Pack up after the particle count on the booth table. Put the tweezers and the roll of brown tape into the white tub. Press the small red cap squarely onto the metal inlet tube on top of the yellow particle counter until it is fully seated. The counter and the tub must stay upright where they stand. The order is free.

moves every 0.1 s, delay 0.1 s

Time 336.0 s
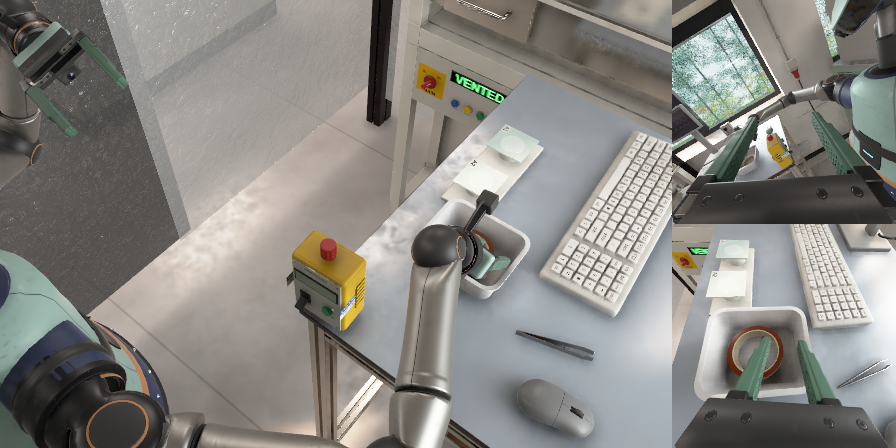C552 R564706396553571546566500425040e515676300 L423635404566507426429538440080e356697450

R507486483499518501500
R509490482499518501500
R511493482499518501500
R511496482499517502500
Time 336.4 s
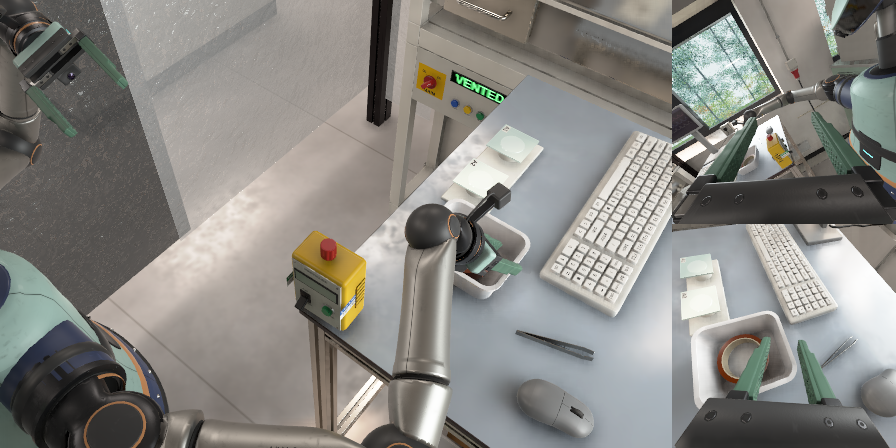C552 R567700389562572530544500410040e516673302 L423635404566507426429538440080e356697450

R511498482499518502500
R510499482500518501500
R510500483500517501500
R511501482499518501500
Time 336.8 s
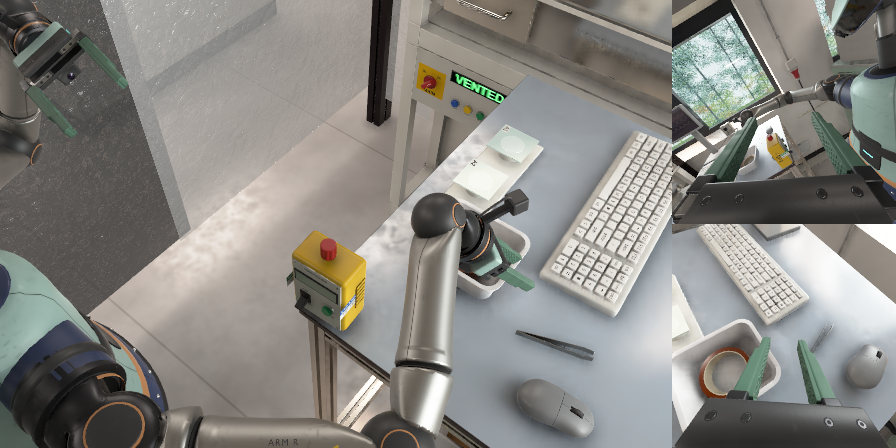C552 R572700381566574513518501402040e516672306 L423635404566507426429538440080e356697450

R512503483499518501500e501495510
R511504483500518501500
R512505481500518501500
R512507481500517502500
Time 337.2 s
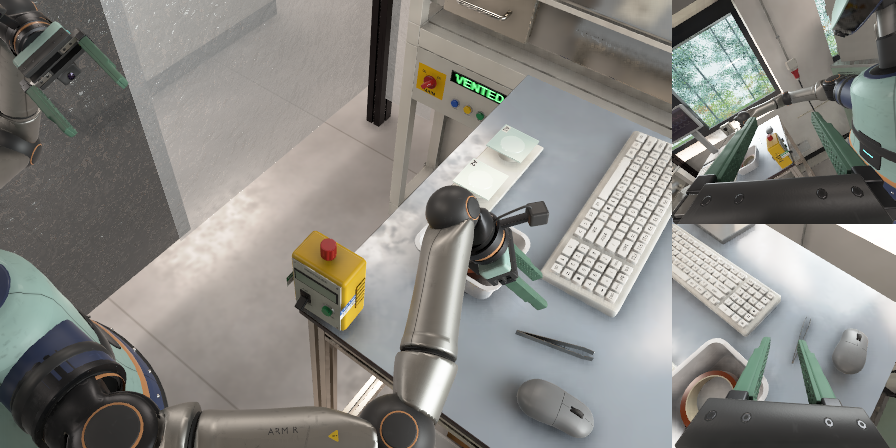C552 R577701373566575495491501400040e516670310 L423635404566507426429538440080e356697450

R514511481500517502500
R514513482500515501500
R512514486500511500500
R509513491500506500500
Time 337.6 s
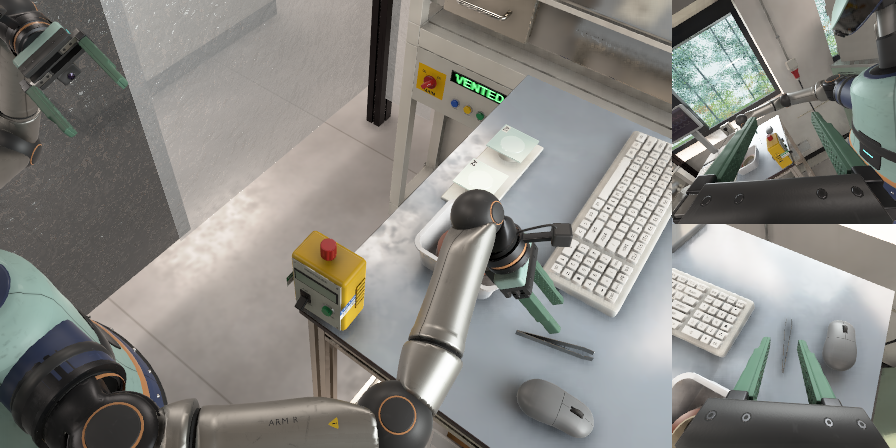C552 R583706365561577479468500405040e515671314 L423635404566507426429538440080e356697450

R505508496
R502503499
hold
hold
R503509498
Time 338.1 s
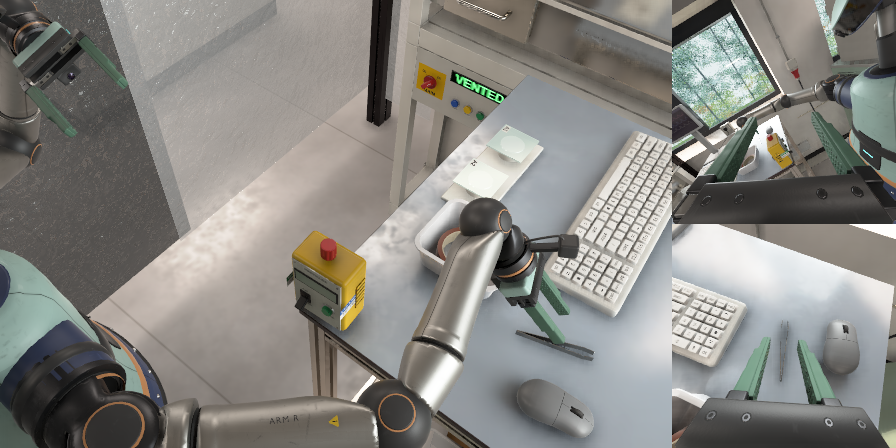C552 R585709364560577477465500406040e515672315 L423635404566507426429538440080e356697450

R507519496
R509524496
R509523497
R507519498
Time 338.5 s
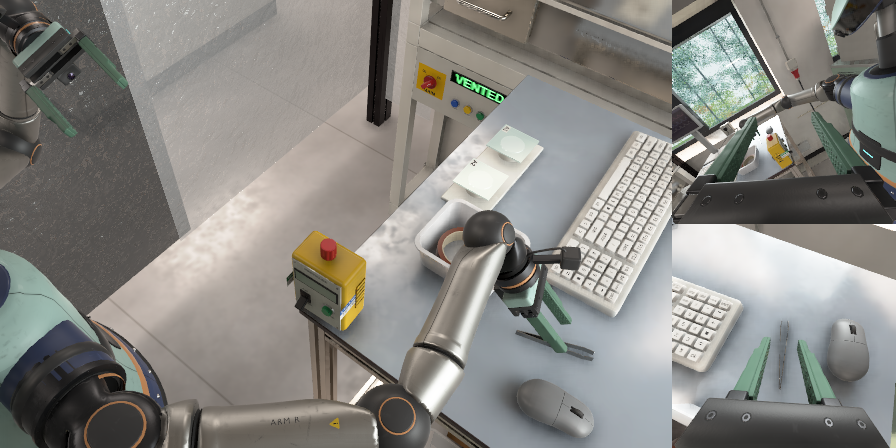C552 R587715362560577477465500406040e515675315 L423635404566507426429538440080e356697450

R504514498
R502507499
hold
hold
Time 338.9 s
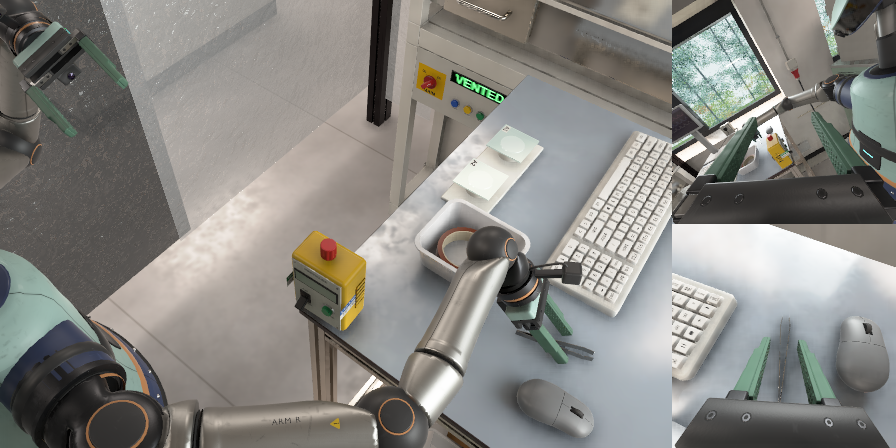C552 R590721362560577477465500406040e515677315 L423635404566507426429538440080e356697450

R500499500500500500460
hold
R500500500
hold
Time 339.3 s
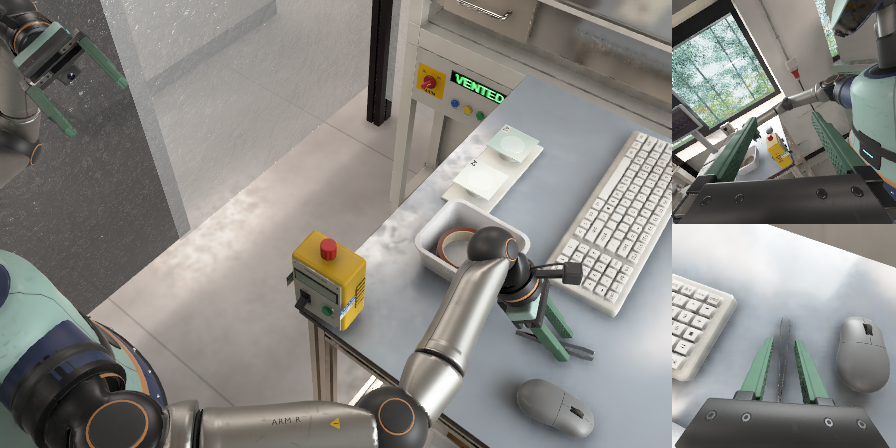C552 R590721362560577477465500406026e515677315 L423635404566507426429538440080e356697450

hold
hold
hold
hold
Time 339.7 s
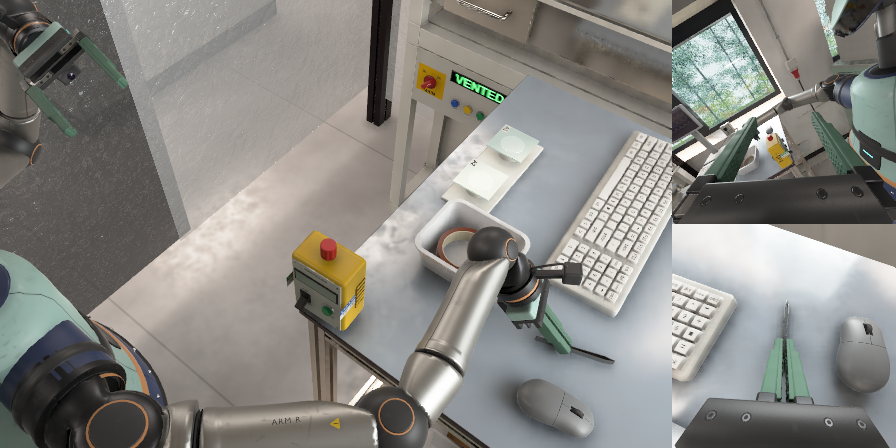C552 R590721362560577477465500406004e515677315 L423635404566507426429538440080e356697450

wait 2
R500491500
R498481502500499500500
R493470509500495500500
R487464517500491500500
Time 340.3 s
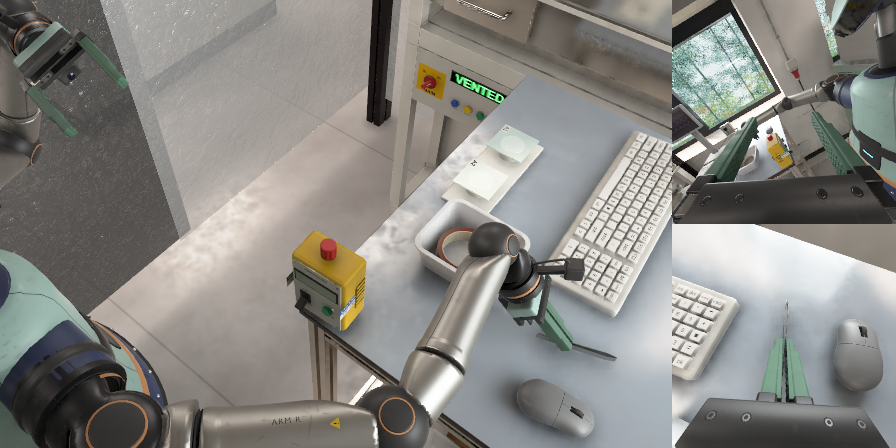C552 R589718362560577478465500406004e515676315 L423635404566507426429538440080e356697450

R482468525500487500500
R477474532500483500500
R476482534500481500500
R475487535500481500500
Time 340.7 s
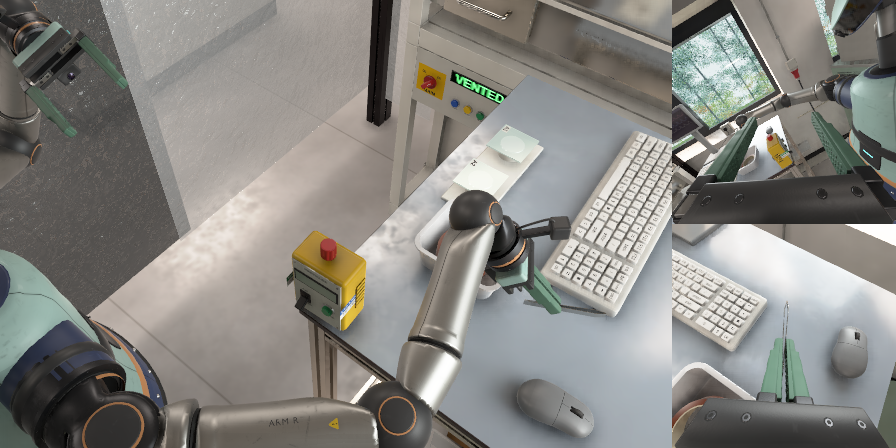C552 R582704372564576490484500401004e515671314 L423635404566507426429538440080e356697450

R474492536500481500500
R473496538500482500500
R472502540500483500500
R472507539500485500500
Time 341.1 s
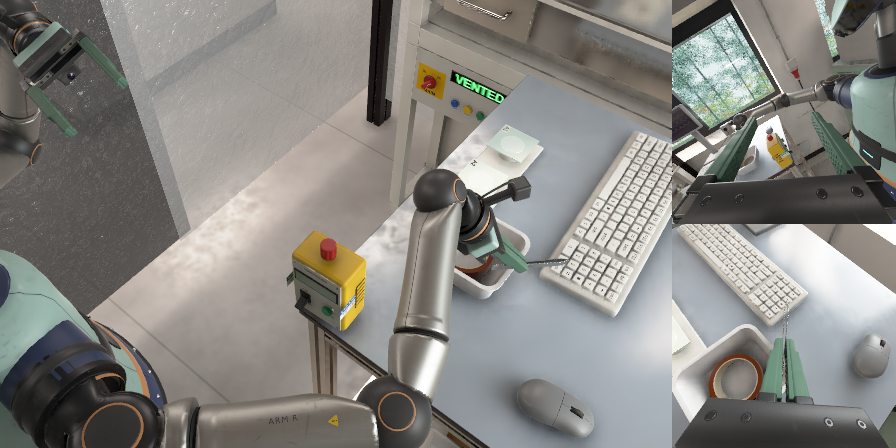C552 R570700388564576508512500401004e515671316 L423635404566507426429538440080e356697450

R478509531500490500500
R486509519
R493506509500499501500
hold
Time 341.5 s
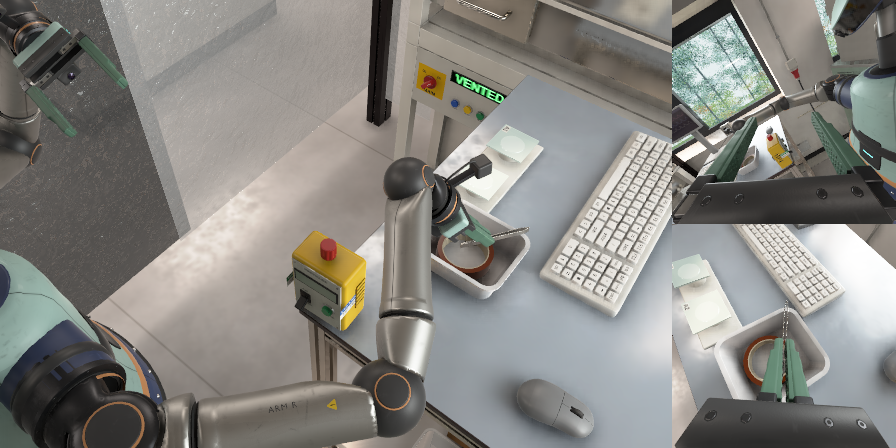C552 R561703401562576517527500404004e514672322 L423635404566507426429538440080e356697450

R501500500501500500500
hold
hold
hold
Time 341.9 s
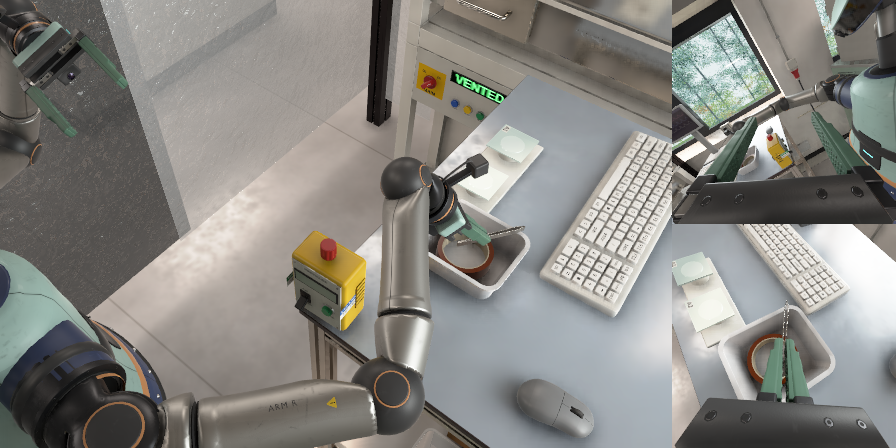C552 R560704402562577518527500404004e514673322 L423635404566507426429538440080e356697450

R500508500
R500515499
R501519500
R501518500
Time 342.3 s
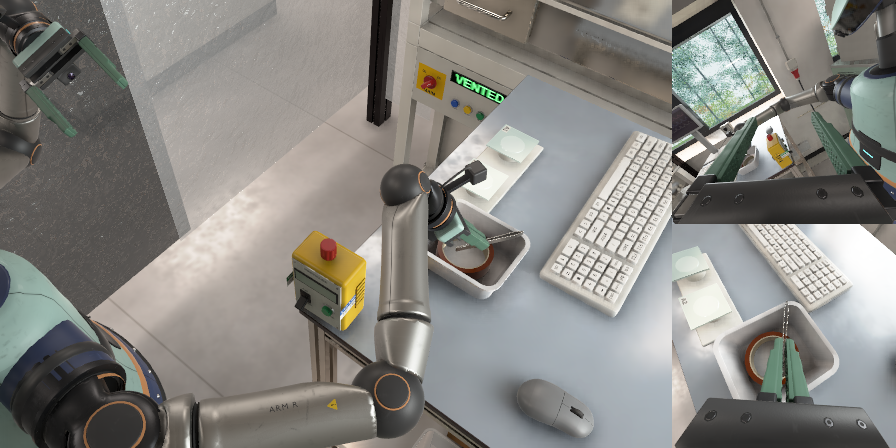C552 R561708402562576518527501404004e514674322 L423635404566507426429538440080e356697450

R500517500
R500512500499500501518
R500507500
R500502500
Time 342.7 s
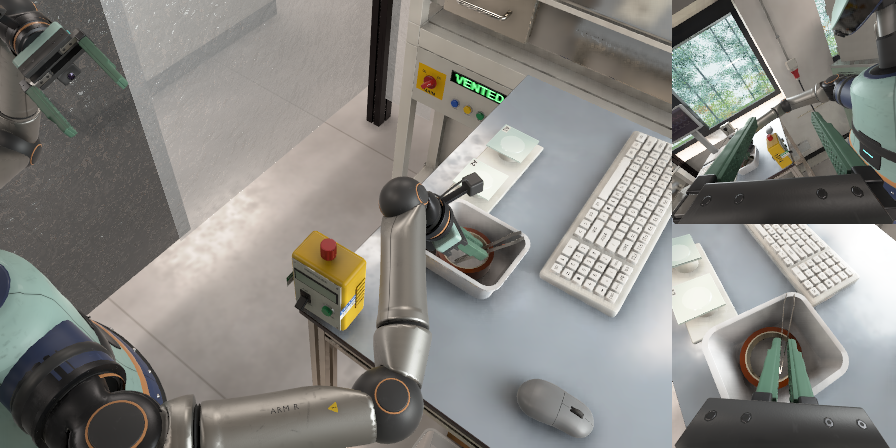C552 R561714402562576518527500404014e514677321 L423635404566507426429538440080e356697450

hold
hold
hold
hold
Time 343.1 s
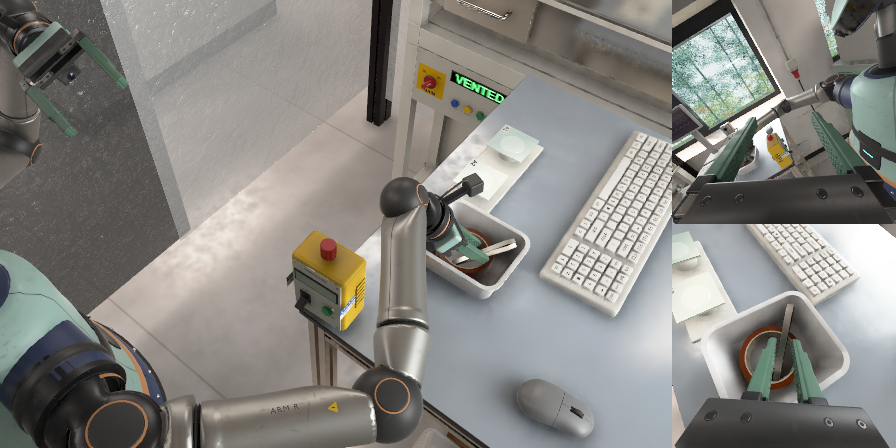C552 R561714402562577518527500404022e514677321 L423635404566507426429538440080e356697450

hold
hold
R498489499
R497477496500500500540e502486497
R498469484500500500540e503483486
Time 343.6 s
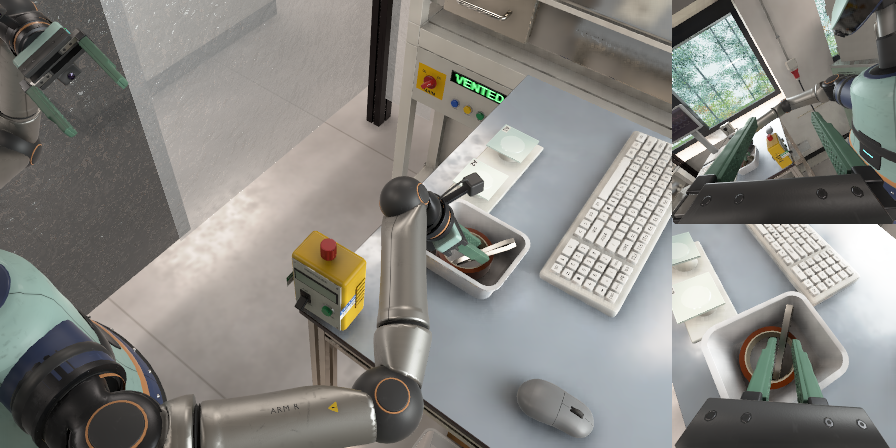C552 R560712402562577518527500404022e514676321 L423635404566507426429538440080e356697450

R500465470500500500540e504486474
R502466462500501500540
R502469460500502500536
R503468458500508499500
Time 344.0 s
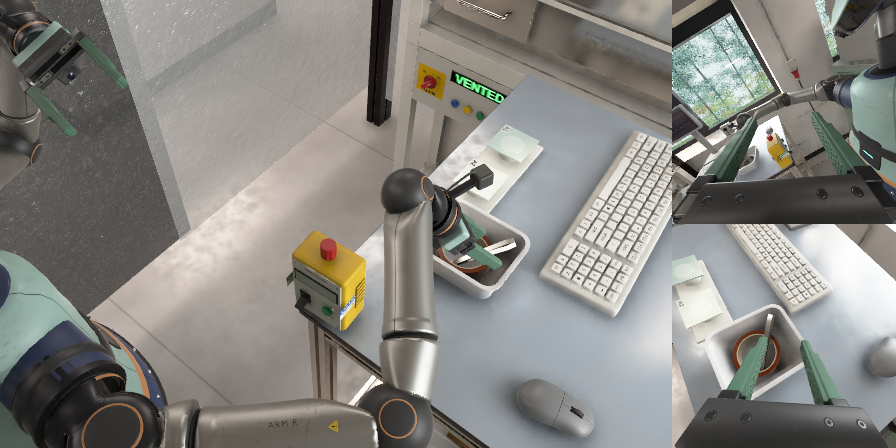C552 R560698391562576517527500404053e516670312 L423635404566507426429538440080e356697450

R503469457500513499500
R503471458500514499500
R503474459500513498500
R502482469500508499500
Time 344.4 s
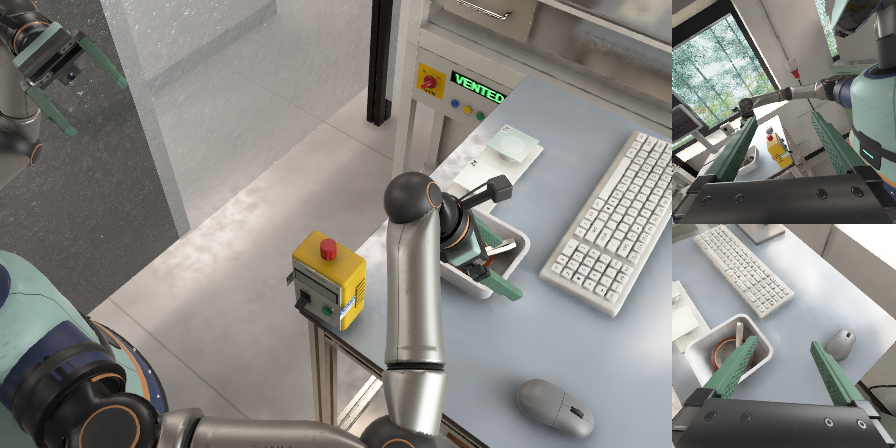C552 R561684372566575508512500401080e515666302 L423635404566507426429538440080e356697450

R501490480499504500500
R501496490
R500499498500500500500
R500500500
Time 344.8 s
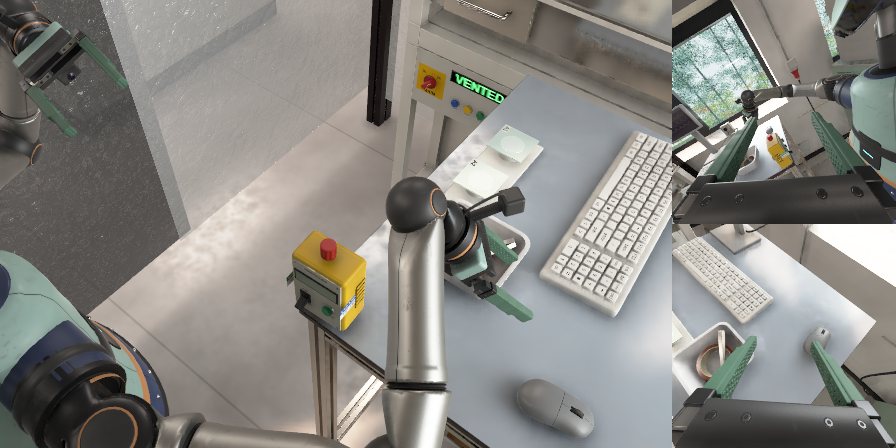C552 R562679362567574502504500400080e515664297 L423635404566507426429538440080e356697450

hold
hold
hold
hold
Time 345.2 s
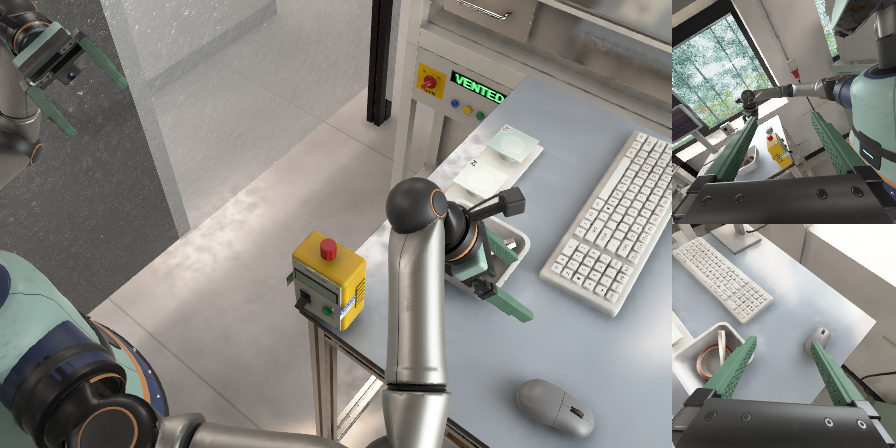C552 R562679362567574503504500400080e515664297 L423635404566507426429538440080e357697450

hold
hold
hold
hold
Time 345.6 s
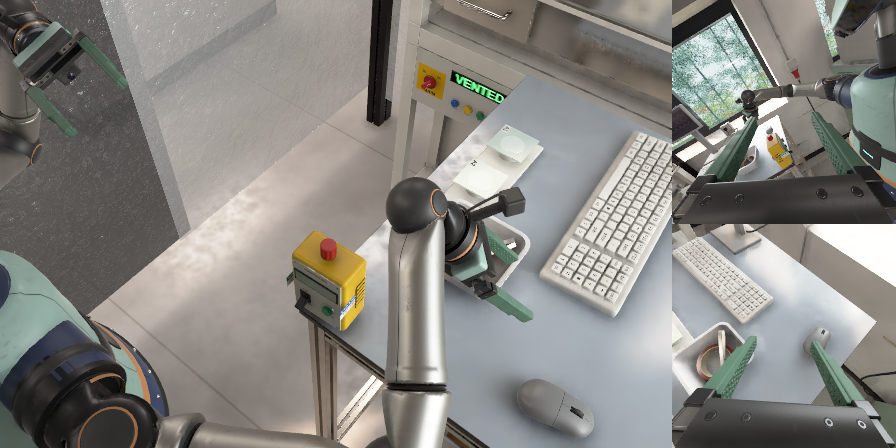C552 R562679362567574503504500400080e515664297 L423635404566507426429538440080e356697450

done
